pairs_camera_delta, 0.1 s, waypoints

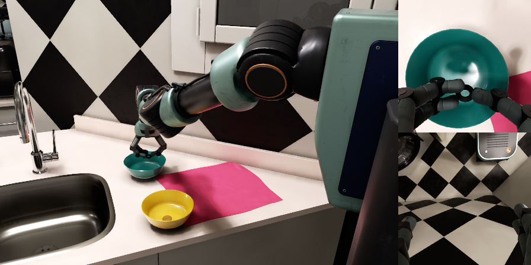R 796 82 674, -2 92 40, -92 -18 36, 126, tips 0 -75 146, 12 74 147, -12 74 147. L -182 85 1175, -7 86 50, 100 3 8, 11, tips 0 17 130, 12 -8 130, -12 -14 131. Camera 627, 2 -92 -40

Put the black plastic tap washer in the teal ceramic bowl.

R: position x=+0 y=+1 z=-1 | L: position x=-17 y=-2 z=+6 rotation rx=+1.6 ry=-1.2 rz=-0.1 grip=-11 thumb thumb_x=+0 thumb_y=-6 thumb_z=-3 index index_x=+0 index_y=+1 index_z=-1 middle middle_x=+0 middle_y=+8 middle_z=-4
